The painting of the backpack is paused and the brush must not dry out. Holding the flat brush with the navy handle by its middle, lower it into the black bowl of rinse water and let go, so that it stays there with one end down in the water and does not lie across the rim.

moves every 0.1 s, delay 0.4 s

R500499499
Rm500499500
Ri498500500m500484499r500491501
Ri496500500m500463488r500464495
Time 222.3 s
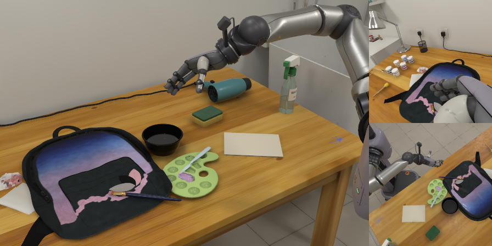C531 R499608469453555431431526568081t513490603i518589604m503590605r489590602e602586520

Ri496500500m501453468r502446473
Ri497500500m502464463r502457456
Rm501484473r502480460
Rm501496488
Rm500499494
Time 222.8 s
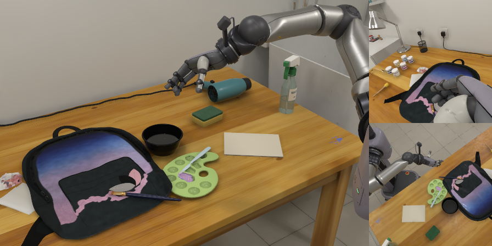C531 R499608469453555431431526568068t513490603i514589604m504553593r489553596e602586520

Rt500501500m500500496r500500498
R499504498501502500500t500509501i500492501
R498509498502505499500t500513501i500489501
R496518498504509498500t500515501i500487501
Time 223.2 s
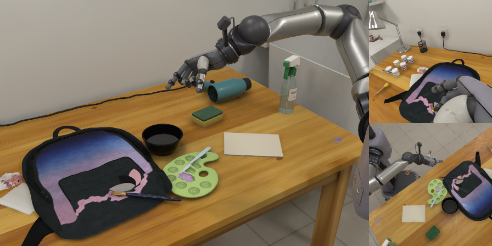C531 R499608469453555431431526568061t513489603i513589604m505537565r491533557e602586520

R494527497505514497500t500513500i500487500
R492534496507518496500t500512500i500487500
R491538496508520496500t500511500i500488500
R490539496508521496500i500494500m500500499r500500499
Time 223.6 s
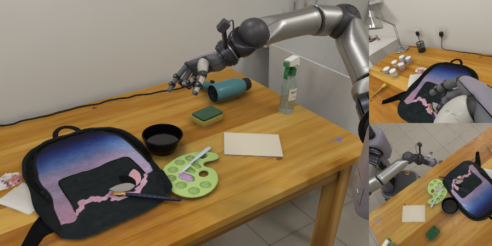C531 R499611469450556434435525571043t513502605i513578605m505537563r491534556e600585519

R490540496508522496500t501521496i501481496m500500497r500500498
R490541496508522496500t500502500i500498500m501500500r500501500
R490541496508522496500t501511497i501487497m501500500r500500499
R490541496508522496500t499492501i499507501m500500502r500500501
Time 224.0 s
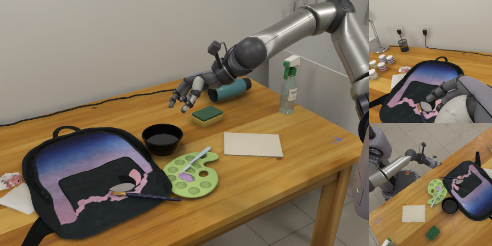C531 R495623468441564451452521585023t513515605i513563605m505537562r491534556e592579514

R489541496508522496500i499506501
R489541496509522495500
R488542496509522495500
R486547496508520495500
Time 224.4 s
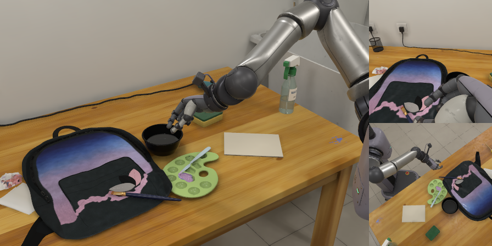C531 R492637468434570473476515596007t513525603i513553604m506537562r491534555e577575503

R483553497507519496500
R481557498506515497500
R480557500504511498500
R482548500503506499500
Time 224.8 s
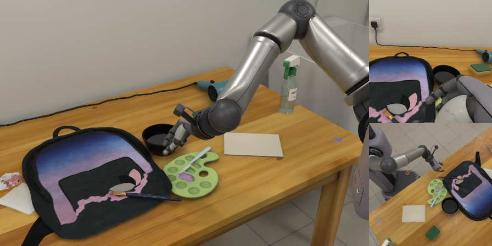C531 R487651468435576496502506600019t512517604i512561605m505537562r491534556e560578490

R486536501
R492522501
hold
hold
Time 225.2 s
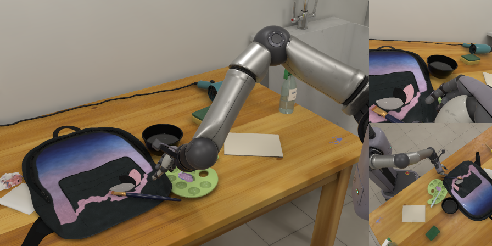C531 R481670469438578510516501599020t512517604i512561605m505537562r491534556e548591479

R500501499
hold
hold
R497505501t500505500i500495500
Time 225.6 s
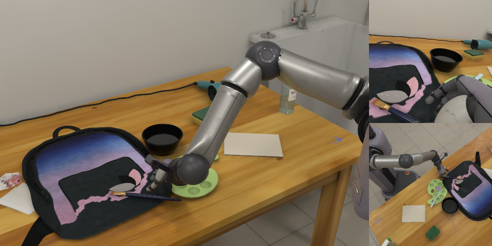C531 R479676469438578511517500599020t512517604i512561605m505537562r491534556e545595478

R493511502500501500500
R489518504
R488522505t501502500i501497500
R490521504t501506499i501493499m500500497r500500498
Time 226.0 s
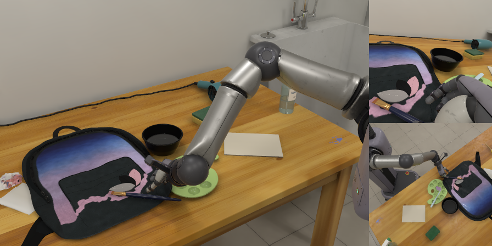C531 R478676469438578511517500599018t512518604i512561605m505537562r491534556e545596477

R493519503t501500500i500498500m500500499r501500500
R495515501t500504499i500495499m500500499r500500499
R497512500t499498501i499503501m500500502r500500501
R499508500
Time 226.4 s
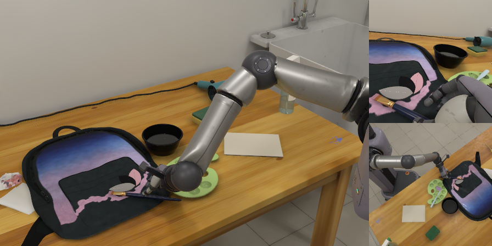C531 R475683471438578511518500598010t513523604i513555605m505537562r491534555e543602476

Rt500498501
Ri500502500
Rt500504500i500495500
Rt500505500i500494500
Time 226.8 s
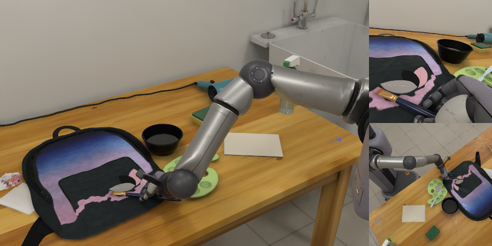C531 R473688471438578511518500598010t512523604i513555606m505536562r492534555e542606475

R500500499t500505500
Rt500505500i501492500
Rt499505500i501492500
Ri501491499
Rt500506498i502490497m500500499
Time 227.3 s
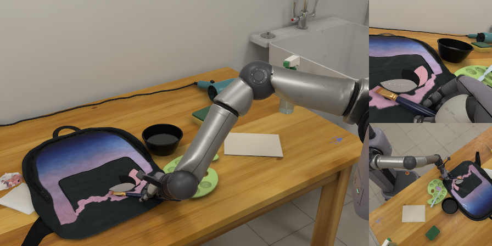C531 R473688471438577511518500598006t513526605i513552606m505537563r492534555e542606475

Rt500511497i502486496m500500497r500500498
Ri502487496
Rm500500497r500500497
Rm500500497
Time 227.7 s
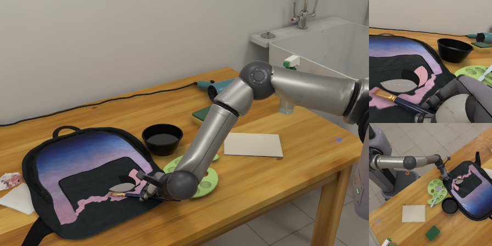C531 R473688471438577511518500598002t513528605i513548607m505537563r492534555e542606474

hold
Rm500500497r500500498
hold
hold
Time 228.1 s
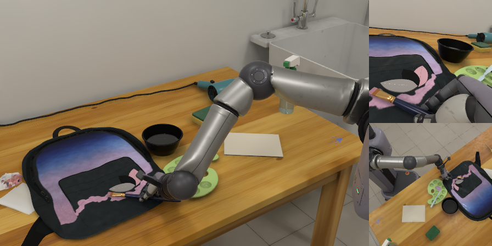C531 R473688471438577511518500598002t513526606i514546606m505537559r492534553e542606475

R500491500m500501498r500501498
R500481501
R501468505
R502461509
R503464511t502513496r500501499e511477516
R503472510
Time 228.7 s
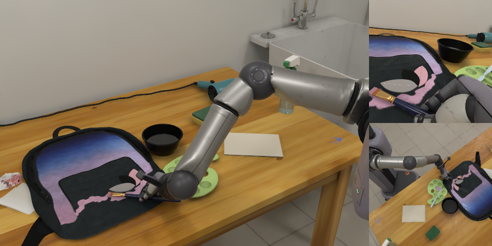C531 R473687471438578511518500598003t512526606i514545606m505537555r492534550e542605475

R502483507
R501491503
hold
hold
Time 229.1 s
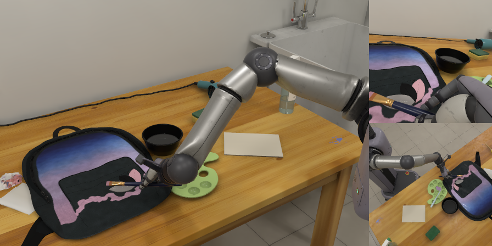C531 R474676474438578511518500598003t511526606i514545606m505538554r492535549e546597480

hold
hold
hold
R501499499
